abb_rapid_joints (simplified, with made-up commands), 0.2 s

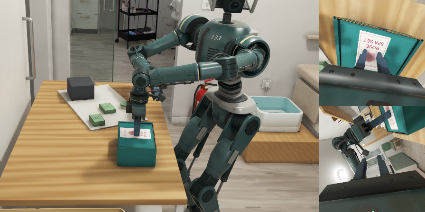R joints 65 16 -85 99 -20 -16 10, 471 188 1044, 41 91 0, -22 10 -97, 30. L joints 98 33 -110 61 -76 79 1, 595 272 946, 1 -1 -100, 41 91 -1, 28. Torso joints 395. Base. Camera 1203 1447 1639, -47 -79 -40, -87 48 8
T_ROB_R: MoveAbsJ [65.0,16.0,-85.4,99.3,-20.4,-16.3,10.3], v10, fine, tool0;
T_ROB_R: g_MoveTo 30.0;
T_ROB_L: MoveAbsJ [98.1,33.3,-109.9,60.8,-75.8,79.2,1.0], v10, fine, tool0;
T_ROB_L: g_MoveTo 27.9;
Set_torso [395.2];
Set_base [0.0,0.0,0.0];

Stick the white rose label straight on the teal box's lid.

T_ROB_R: MoveAbsJ [65.1,15.9,-85.3,98.9,-20.4,-16.0,10.4], v10, fine, tool0;
T_ROB_L: MoveAbsJ [97.6,33.0,-110.0,60.1,-75.6,79.2,0.6], v20, fine, tool0;
T_ROB_L: g_MoveTo 27.8;
Set_base [0.1,0.1,0.0];
